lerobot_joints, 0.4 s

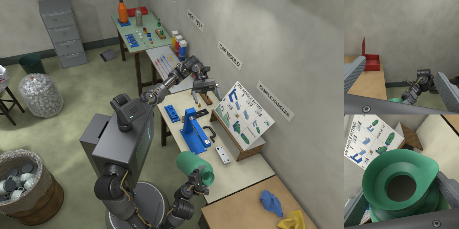R joints 31 18 -30 128 -68 -39 -54, 472 13 334, 46 79 -41, 39 -59 -71, 101. L joints 67 71 -14 132 -43 24 -68, 406 227 710, 37 -92 -7, -93 -37 -9, 110. Torso joints 843. Base. Camera 389 -583 1505, -13 64 -76, 97 23 3
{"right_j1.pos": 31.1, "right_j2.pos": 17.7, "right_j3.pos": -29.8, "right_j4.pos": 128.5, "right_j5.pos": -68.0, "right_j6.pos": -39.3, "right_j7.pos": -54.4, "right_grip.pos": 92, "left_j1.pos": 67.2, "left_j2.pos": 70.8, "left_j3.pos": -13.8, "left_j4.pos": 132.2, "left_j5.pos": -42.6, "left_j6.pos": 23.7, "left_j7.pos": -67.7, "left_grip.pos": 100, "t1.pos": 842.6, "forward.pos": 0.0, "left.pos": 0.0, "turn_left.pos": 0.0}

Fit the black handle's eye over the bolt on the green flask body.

{"right_j1.pos": 31.0, "right_j2.pos": 18.0, "right_j3.pos": -29.5, "right_j4.pos": 128.5, "right_j5.pos": -67.8, "right_j6.pos": -38.7, "right_j7.pos": -54.4, "right_grip.pos": 84, "left_j1.pos": 67.8, "left_j2.pos": 70.3, "left_j3.pos": -14.2, "left_j4.pos": 132.2, "left_j5.pos": -43.0, "left_j6.pos": 23.3, "left_j7.pos": -67.6, "left_grip.pos": 100, "t1.pos": 842.6, "forward.pos": 0.0, "left.pos": 0.0, "turn_left.pos": 3.1}
